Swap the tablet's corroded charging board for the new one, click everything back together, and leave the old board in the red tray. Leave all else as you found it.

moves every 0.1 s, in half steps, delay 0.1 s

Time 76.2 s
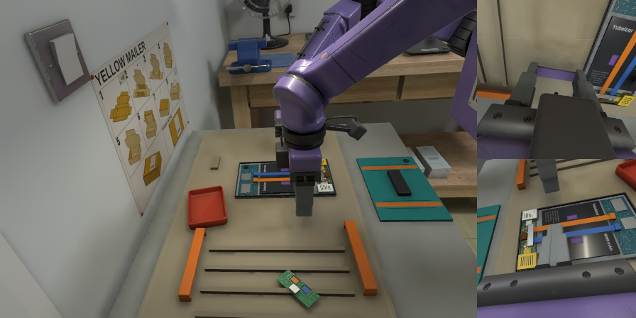C533 R524604395491545411400499509000e585538492 L521605359500600500509500600055e575499320

L507536466
L504524484
R500500500 L502514494499502502510
L501506498500502500507
hold
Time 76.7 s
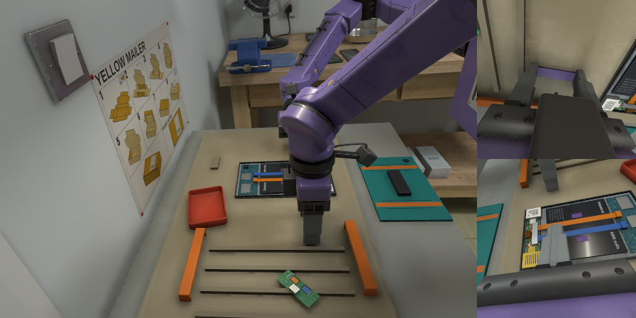C533 R525604395492545411400500509000e585538492 L522611353500600500510500600063e574499318

L500500500500500500500
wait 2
L504480506
L511462515
L529450546
L546450579
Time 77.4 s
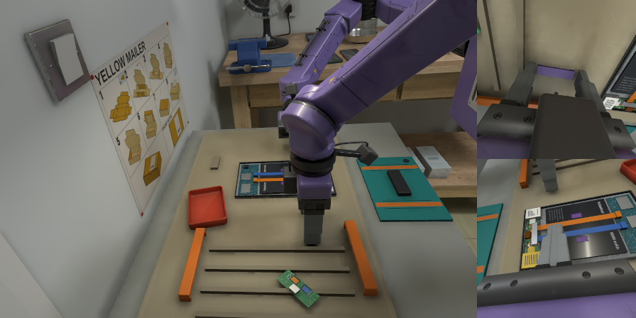C533 R525604394492545411400500509000e585538492 L522609353500600500510500600062e575499318

L558462614
L559474633500500500485
L549492642e510506582
L537506640501498498500e499520584
L525522616e488528573
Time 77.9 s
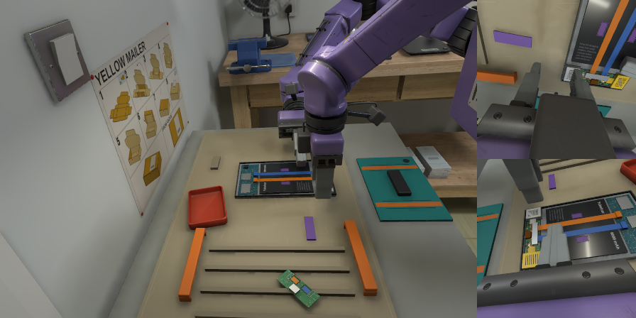C533 R525604395492545411400500509000e585538492 L531602373499600500510500600047e581495329

L514530583
L508526551
L503516525
hold
hold
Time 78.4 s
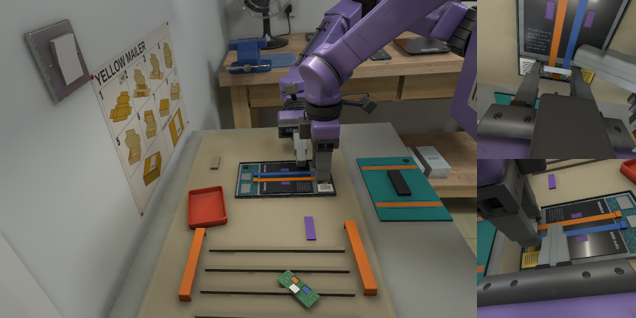C533 R525604395492545411400500509000e585538492 L535606389500600500509500600047e579500340

hold
R500508500 L500510500
R500514500 L500518500
R500516500 L500520500
R500510500
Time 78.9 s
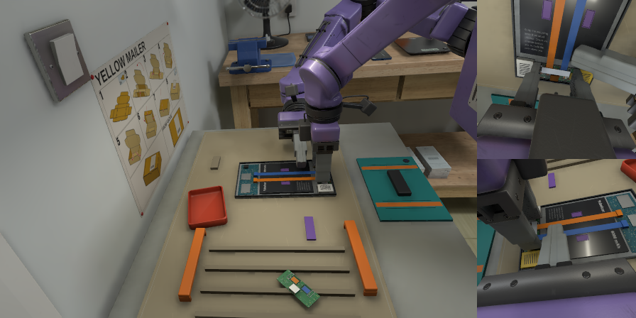C533 R525605395492545411400500509000e585539492 L535608389500600500509500600047e578501341

hold
hold
hold
L500500500500500500460
L500500500500500500460
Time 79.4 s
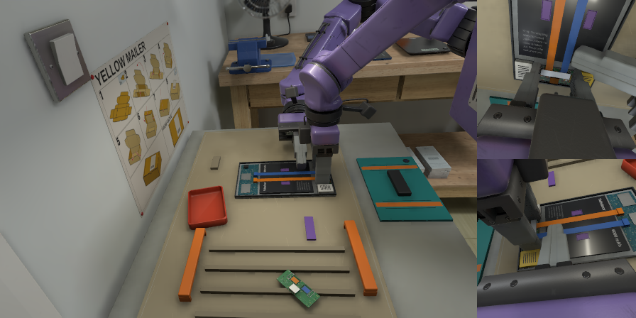C533 R525606395492545411400500509000e584539492 L535609389500600500509500600043e578501341

L500500500500500500460
L500500500500500500490
R500504500 L500498500500500500490
R500510500 L498496499500500500490
R500516500 L498490499
R500520500 L498484499
R502524501 L500476500
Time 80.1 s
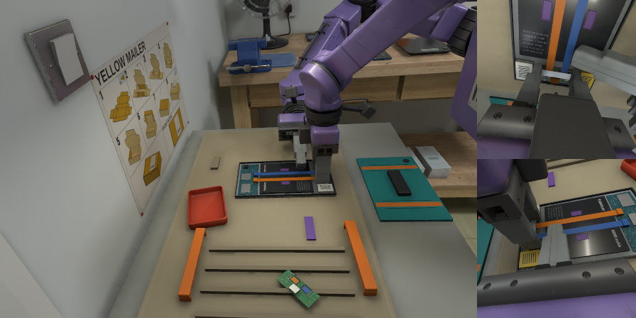C533 R525606395492544411400499509000e584540492 L535608389500600500509500600043e578500341

R500524500 L498478499
R500518500 L497482501
R500508500 L496488500
R500502500
hold
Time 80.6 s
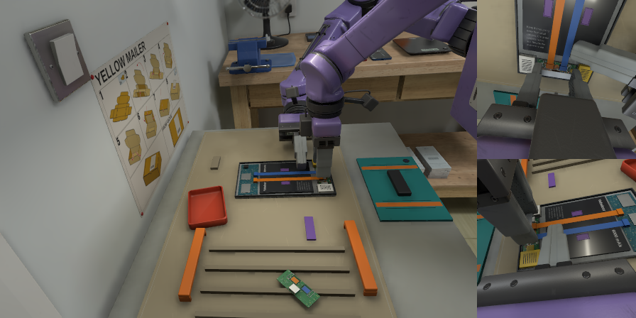C533 R525606395491544410400499509000e584541492 L535604389500600500509500600043e580499340

hold
hold
hold
R491496505 L515500500
R485492511 L531502497
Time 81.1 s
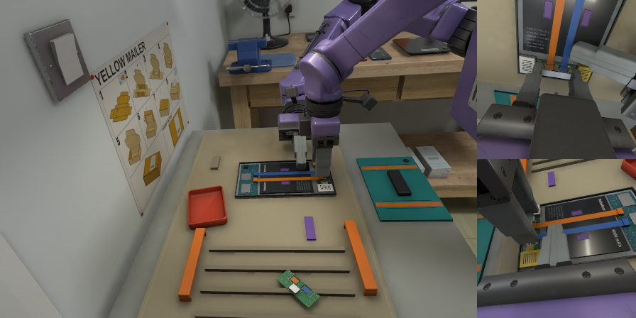C533 R525606395492545411400500509000e584540492 L535604389500600500509500600043e580499339

R477488514 L555514498
R477488514 L568526497499502502500e520486499
L564534497e509492499
L548534498500502500500e499500497
R495498502 Le494502498
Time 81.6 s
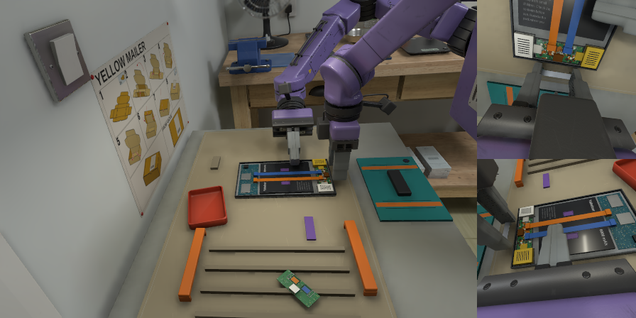C533 R522604397492545411400500509000e584539491 L544608389499600500510500600043e583497340

L513514499500500500510
L506504500502500501504
hold
L502500501
hold
